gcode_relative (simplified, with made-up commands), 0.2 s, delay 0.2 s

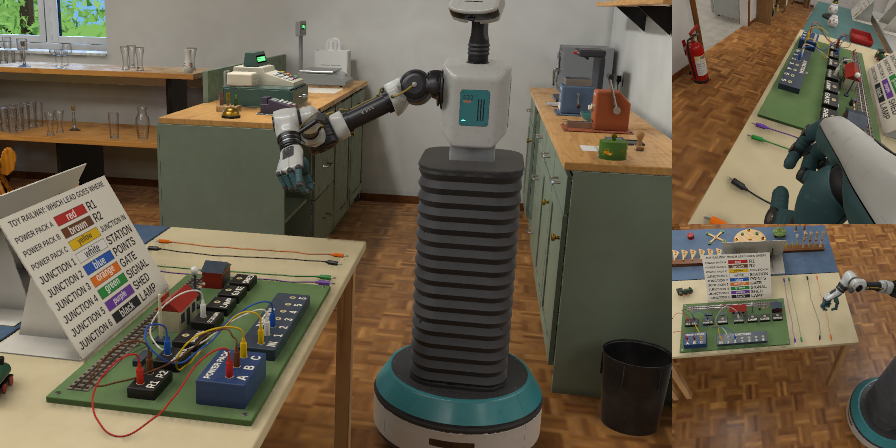R 511 -407 938, 2 43 -90, 100 -4 0, 10, tips 18 29 106, 18 65 108, 6 43 74, -10 40 66, -22 39 60. Base. Camera 2506 57 1416, -95 -19 -26, -20 98 2

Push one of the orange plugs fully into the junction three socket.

M100 (base) -8.4 -0.1 0.0
